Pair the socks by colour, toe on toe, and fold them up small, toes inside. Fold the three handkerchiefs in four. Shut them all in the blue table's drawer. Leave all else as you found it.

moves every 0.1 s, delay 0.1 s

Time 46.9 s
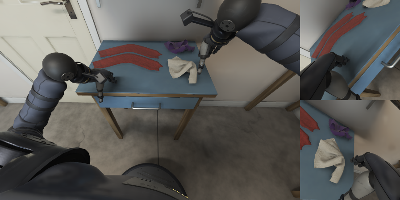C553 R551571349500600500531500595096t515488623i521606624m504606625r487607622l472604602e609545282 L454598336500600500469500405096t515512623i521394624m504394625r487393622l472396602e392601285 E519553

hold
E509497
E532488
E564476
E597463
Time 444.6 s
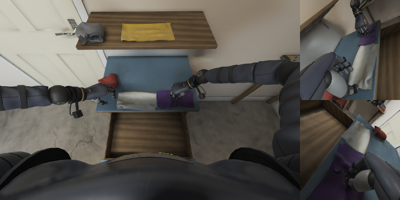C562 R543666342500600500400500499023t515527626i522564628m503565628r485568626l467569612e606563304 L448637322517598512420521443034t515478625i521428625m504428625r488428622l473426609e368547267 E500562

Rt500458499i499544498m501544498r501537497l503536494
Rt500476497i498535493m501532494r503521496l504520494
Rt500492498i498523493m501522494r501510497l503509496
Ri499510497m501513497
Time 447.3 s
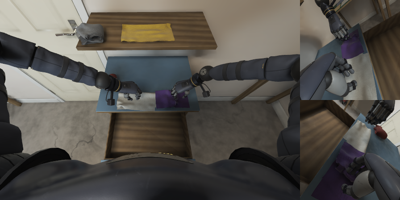C562 R548660340507600500400507499029t515524624i521567625m504569625r487566622l472569609e611557302 L481649331503600502403503475019t515470624i521436626m504436625r488435622l473433609e410540312 E500562

R502500499 L514503503500503502500
R502500499 L509503501500502501500
L507504501500502500500
R500499499500500499500 L508503502500502501500e513500504
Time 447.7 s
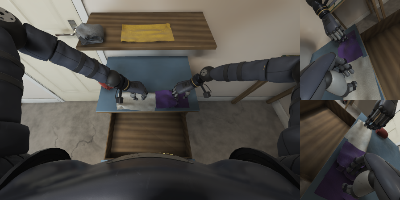C562 R549660339508600500400508499030t515524625i521569626m504569625r487570622l472572609e611558301 L487651332500600501402500480019t515470624i521436626m504435625r488435622l473433609e418540315 E500562

R501500499 L510503502500503501500e512504504
R503500499 L516505504500504502500e519505506
R505500499500500499500e504503496 L523509506499506503500e529506508
R505500498500500498500e505503496 L530511507499507505500e540506510
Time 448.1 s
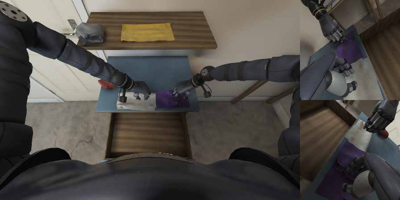C562 R550660339509600500400509499030t515524625i521569626m504569625r487570622l472572609e612557301 L492652334498600501401498485020t515470624i521436626m504435625r488435622l473433609e426541318 E500562

R505501498e504502496 L532511506499507505500e542508508
R505501498500500499500e504502496 L531510506499507504500
R505500498500500498500e504502496 L528510506500507503500
L519507504500505502500
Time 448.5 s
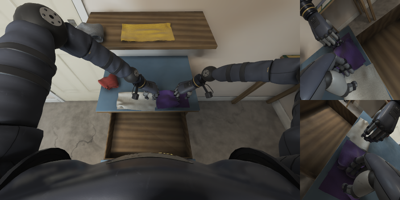C562 R552660338511599500401511499030t515524625i521570626m504569625r487570622l472572609e613558299 L505657337491600500400491496020t515470624i521436626m504435625r488435622l473433609e443544320 E500562

L508503502500502501500
hold
hold
R506503500 L504504500
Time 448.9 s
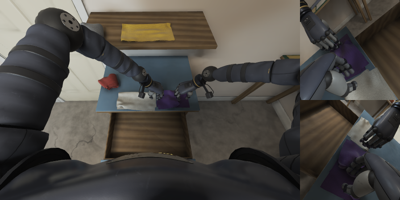C562 R553660338512599500401512499030t515524625i521570626m504569625r487570622l472572609e614558299 L509659337489599500401489499020t515470624i521436626m504435625r488435622l473433609e446545321 E500562

R511506500 L509509500
R514507500 L512511499
R513507500 L511510500
R507507499e502504497 L507509500e503512500
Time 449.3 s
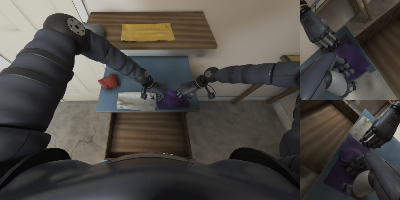C562 R557662338512599500401512499030t515524625i521570626m504569625r487570622l472572609e615560297 L512662337490599500401490499020t515470624i521436626m504435625r488435622l473433609e450549320 E500562

R502507500 L503508500
R500508500 L500508500
R500507500 L500507500
R500504500 L501505499
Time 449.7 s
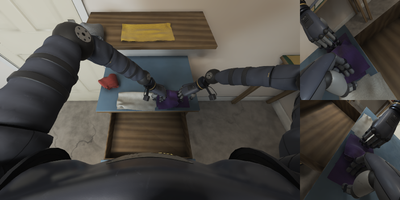C562 R559666338512599500401512499030t515524625i521569626m504569625r487570622l472572609e615562297 L514666338490599500401490499020t515470624i521436626m504435625r488435622l473433609e451553320 E500562

hold
hold
L499502500i500498500
R501502500
R506502500 Li500497501
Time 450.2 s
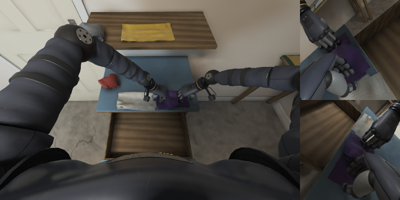C562 R559666338512599500401512499029t515524625i521569625m504569625r487570622l472572609e615563297 L514666338490599500401490499019t515470624i521437625m504436625r488435622l473433609e451554321 E500562

R510502500
R512502500
R513502500 Li501497501
R513502500
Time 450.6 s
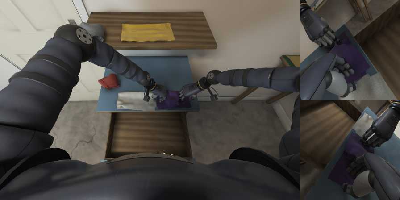C562 R562666338512599500401512499030t515524625i521569626m504569625r487570622l472572609e617563295 L514666338490599500401490499019t515470624i521437625m504436625r488435622l473433609e451554321 E500562

R512502500 Li501496501
R513502500 Lm500499501
R513502500
R513502500i501500500 Li500496501
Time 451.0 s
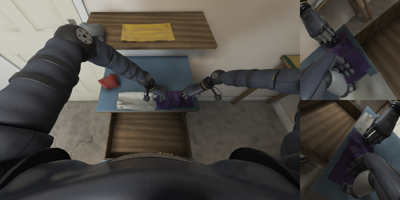C562 R567666338512599500401512499030t515524625i521569626m504569625r487570622l472572609e619563293 L514666338490600500401490499019t515470624i521437625m504436625r488435622l473433609e451554321 E500562

R513502500
R513502500
R513502500 Li500496501
R513502500
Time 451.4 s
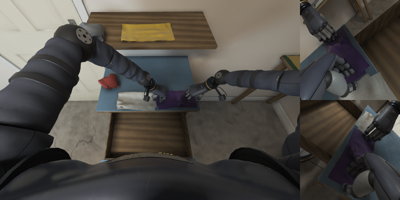C562 R572666338512599500401512499030t515524625i522570626m504569625r487570622l472572609e621564291 L514666338490600500401490499019t515470624i521436625m504436625r488435622l473433609e451554321 E500562

R513502500i499499499
R513502500
R512502500
Ri500499500m500501500 Lm500498500
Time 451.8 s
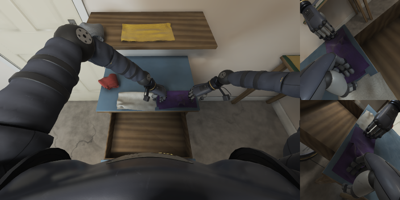C562 R577666338512599500401512499030t515524625i521569625m504569625r487570622l472572609e622564289 L514666338490600500401490499019t515470624i521436625m504436626r488435622l473433609e451554321 E500562

R503501500
Li500496500
hold
Ri500499501
Rt500496500i500504501m500505501r500504500l500504500 L499501500i500497501
R501498500t500490500i500511501m500512501r500510500l500510500 L499493500500500499500m500500501
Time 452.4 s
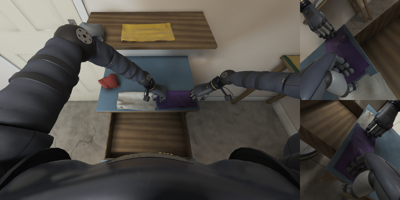C562 R578666338512599500401512499030t515524625i521569625m504570625r487570622l472572609e622564289 L514666338490599500401490499021t515470624i521435625m504435625r488435622l473433609e450554321 E500562

R501494500i500513500m500512500 L498484500500500498500
R500491500i500512500m500510500 L497478500500500497500i500501500m500501500
R500491500i500503499m500502499 L493477499500500496500i500503499
R500494500i500498500m500498500 L480478497500498496500
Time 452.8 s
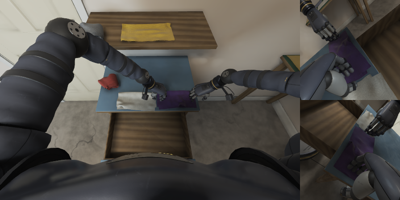C562 R578663338512599500401512499053t515515625i521583626m504583626r487579621l472582609e623562288 L513659337494600500400494499021t515470624i521433626m504435626r488435622l473433609e444548320 E500562

Rm500497500 L466478496500496497500i500502500
R499500500 L458479495500496497500
Ri500499500 L457479494500496497500
L458479493500496497500
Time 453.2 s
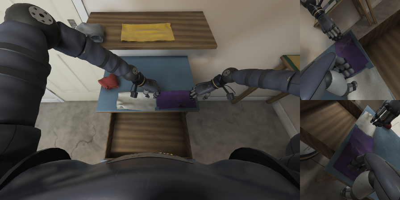C562 R578662338512599500401512499051t515514625i521580626m504580625r487580621l472582609e623561288 L496649335499600501400499493020t515470624i521436626m504435626r488435622l473433609e425540317 E500562

L458478494500495497500
L458478494500495498500
L458479494500496498500
L459479494500496497500e453491470
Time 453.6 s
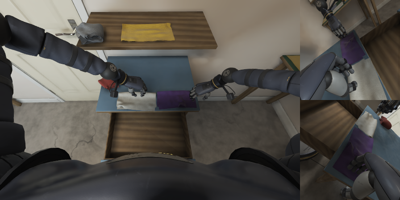C562 R578662338512599500401512499050t515514625i521579626m504580625r487580621l472582609e623561288 L481640333503600501401503487020t515470624i521436626m504435626r488435622l473433609e405533308 E500562

L458479494500495497500e452495465
L458479494500495497500e453498460
L458479494500496498500e457501457
L458478494500496498500e459504453
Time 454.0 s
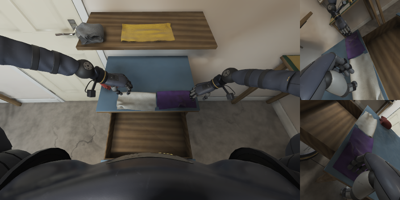C562 R578662338512599500401512499050t515514625i521579626m504580625r487580621l472582609e623561288 L460629330508600503403508479020t515470624i521436626m504435626r488435622l473433609e384532291 E500562

L459478494500496497500e463507451
L459479494500495497500e466514447
L458479494500495497500e470523444
L458479494500496498500e475527444
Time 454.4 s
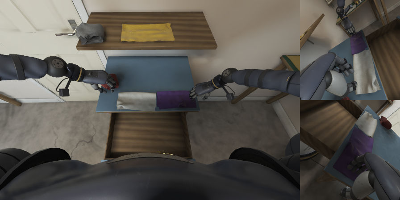C562 R578662338512599500401512499050t515514625i521579626m504580625r487580621l472582609e623562288 L444621328512599504405513473020t515470624i521436626m504435626r488435622l473433609e369539267 E500562

L458479494500496498500e482529449
L458479495500495497500e488524453
L461480495500495497500
L477487497
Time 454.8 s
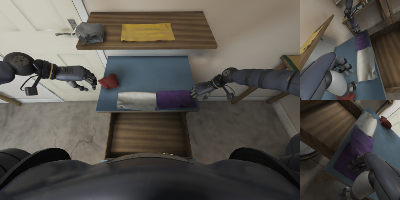C562 R578662338512599500401512499050t515514625i521579626m504580625r487580621l472582609e623561288 L426612325516599506407517466020t515470624i521436626m504435626r488435622l473433609e363549246 E500562

L492496500
hold
hold
hold
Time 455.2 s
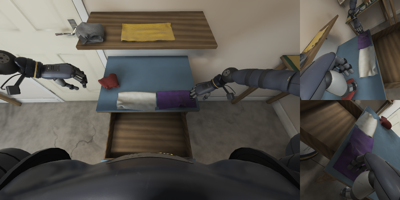C562 R578662338512599500401512499050t515514625i521579626m504580625r487580621l472582609e623561288 L422610324517598506408518465020t515470624i521436626m504435626r488435622l473433609e363549245 E500562

hold
hold
R500499500 L501503500
Re502501499 L501507500e500508499
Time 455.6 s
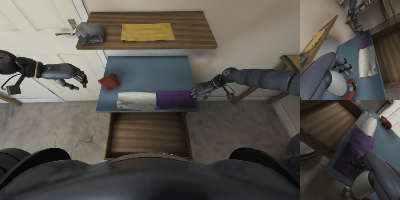C562 R578662338512599500401512499050t515514625i521579626m504580625r487580621l472582609e624561288 L422610325517598506408518465020t515470624i521436626m504435626r488435622l473433609e363549245 E500562

Re503504497 L500510500e500514498
Re504506496 L500513500e500516498
Re504506495 L500515500e500515499
Re505508495 L500517499e500518499
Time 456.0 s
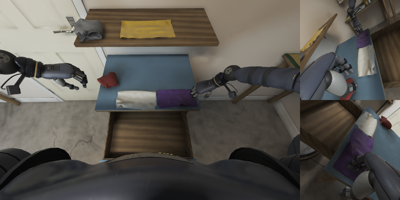C562 R578656338512599500401512499050t515514625i521579626m504580625r487580621l472582609e625557286 L422610324517598506408518465020t515470624i521436626m504435626r488435622l473433609e363549245 E500562

Re505509494 L500519500e500520499
Re505510494 L500520500e500520499
Re505510494 L500520500e500520500
Re504511494 L500519500e500520499
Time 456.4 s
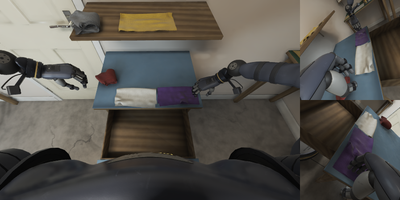C562 R578648338512599500401512499050t515514625i521579626m504580625r487580621l472582609e627554284 L422610324517598506408517465020t515470624i521436626m504435626r488435622l473433609e363551245 E500562

Re504511495 L500518500e500519499
Re503510495 L500517500e500517499
R500500500e502509496 L500515500e500515499
Re502507497 L500512500e500512500
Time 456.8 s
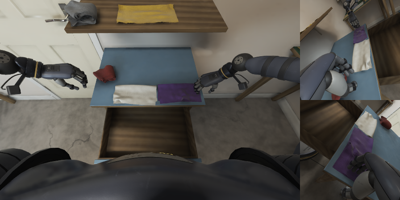C562 R578640338512599500401512499050t515514625i521579626m504580625r487580621l472582609e629550281 L422610324517598506408518465020t515470624i521436626m504435626r488435622l473433609e363550245 E500562

R500501500 L500508500e500508499
L500505500e500504499
hold
R500500500
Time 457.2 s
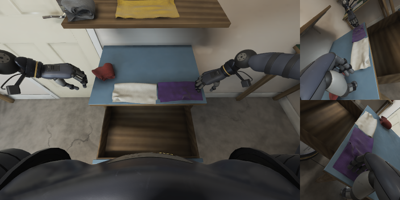C562 R578637338512599500401512499050t515514625i521579626m504580625r487580621l472582609e629549281 L422609324517598506408518465020t515470624i521436626m504435626r488435622l473433609e363549245 E500562

hold
hold
R500503500500499507500
R501505501500499514500
R503506501500500517500
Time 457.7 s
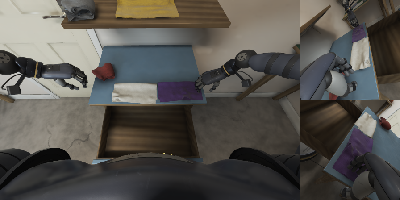C562 R578638338502600500400502498050t515514625i521579626m504580625r487580621l472582609e630552280 L422610325517598506408518465020t515470624i521436626m504435626r488435622l473433609e363549245 E500562

R503506502500500517500
R502506502500500517500
R501506501500500517500
R501507501500500517500
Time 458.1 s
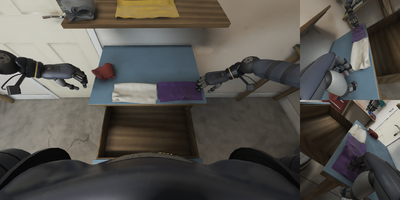C562 R578640339480598500402480498050t515514625i521579626m504580625r487580621l472582609e630559279 L422610324517598506408518465020t515470624i521436626m504435626r488435622l473433609e363549245 E500562

R501507501500500516500
R501507501500500513500
R500507500500500509500
R500507500500500508500
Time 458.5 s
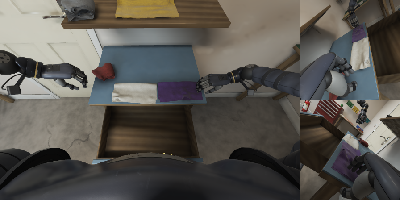C562 R578643339459591500409459498050t515514625i521579626m504580625r487580621l472582609e627566280 L422610324517598506408517465020t515470624i521436626m504435626r488435622l473433609e363549245 E500562

R500506500500500507500
R500505500500500505500
R500504500
R500503500500500501500
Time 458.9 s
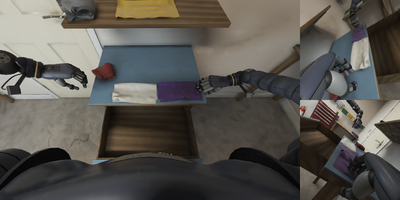C562 R577645339451587499413451498050t515514625i521579626m504580625r487580621l472582609e626570281 L422610324517598506408518465020t515470624i521436626m504435626r488435622l473433609e363549245 E500562

R500502500
R500502500500500501500
hold
hold
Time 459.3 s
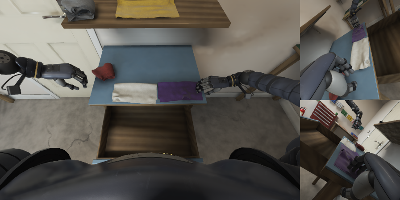C562 R577646340449586499414449498051t515514625i521580626m504580625r487580621l472582609e625571282 L422610325517598506408518465020t515470624i521436626m504435626r488435622l473433609e363549245 E500562

Rm500499500
R501501500
R504502500500500502500
R507503500500500505500
R509503500500500507500
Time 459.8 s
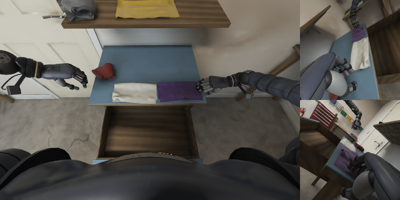C562 R578646340447585500415447498051t515514625i521580626m504580625r487580621l472582609e625572282 L422610325517598506408518465020t515470624i521436626m504435626r488435622l473433609e363549245 E500562

R509503500500500507500
R509503500499500507500
R508503500499500507500i500498500m500498500
R509503500500500506500
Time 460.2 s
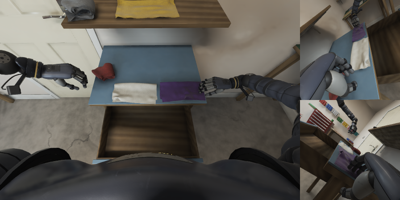C562 R582647339437578499422437499051t515514625i521580626m504580626r487580621l472582609e621578284 L422610325517598506408518465020t515470624i521436626m504435626r488435622l473433609e363549245 E500562

R509503500500500506500i500498499m500498499
R509503501500500507500
R508503500500500506500
R504502500500500504500
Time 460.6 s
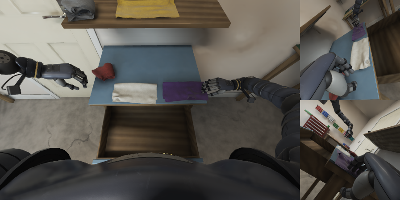C562 R585648340431572499428431499050t515514625i521579625m504579625r487580621l472582609e616584287 L422610325517598506408518465020t515470624i521436626m504435626r488435622l473433609e363549245 E500562

hold
R500500500
Ri500499501
Rt500504500i500496501m500496501r500496500l500497500
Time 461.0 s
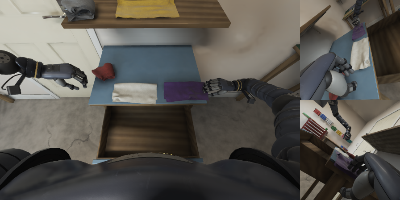C562 R586648340429570499430429499050t515514625i521579625m504579625r487580621l472582609e614585287 L422610325517598506408518465020t515470624i521436626m504435626r488435622l473433609e363549245 E500562

R499499500t500505500r500495500l500496500
R498498500t500505500i500495500m500495500r500495500l500496500
R498498500t500505500i500494500m500494500r500495500l500496500
R499498500t500505500i500494500m500494500r500495500l500496500
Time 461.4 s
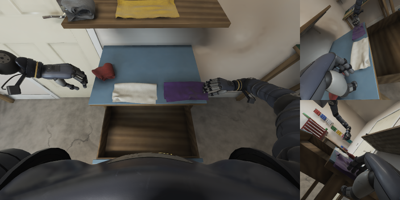C562 R585647340429570499430429499040t515519625i521575626m504575625r487574622l472577609e616584287 L422610325517598506408518465020t515470624i521436626m504435626r488435622l473433609e363549245 E500562

R499498500t500504500i500494500m500495500r500495500l500496500
R498498500t500505500i500493500m500494500r500495500l500496500
R498498500t500505500i500493500m500494500r500495500l501495500
R498498500t500505500i500493500m500494500r500495500l501495500
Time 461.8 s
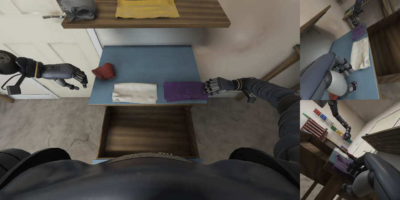C562 R585646340429570499430429499028t515525625i521569626m504569626r487567622l472572609e617583286 L422610325517598506408518465020t515470624i521436626m504435626r488435622l473433609e363549245 E500562

R499499500t500505499i500492499m500493499r500495500l500495500
R499499500t500505500i500491499m500493499r500495500l500495500
R499499500t500505500i500491499m500493499r500495500l500495500
R500499500i500492499m500494499r500495500l500494500
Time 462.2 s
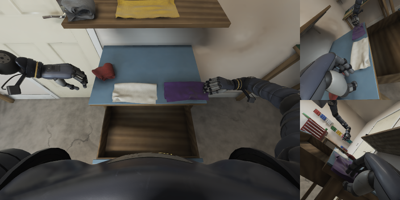C562 R584645340429570499430429499016t515531625i521562626m504562626r487561622l472565610e618582286 L422610325517598506408518465020t515470624i521436626m504435626r488435622l473433609e363549245 E500562

R500499500t500505500i500492499m500494500r500495500l500494500
R499499500t500505500i500498499m500494500r500495500l500494500
R499499499t500505500m500494500r500495500l500494500
R499499499t500505499m500493499r500495500l500494500
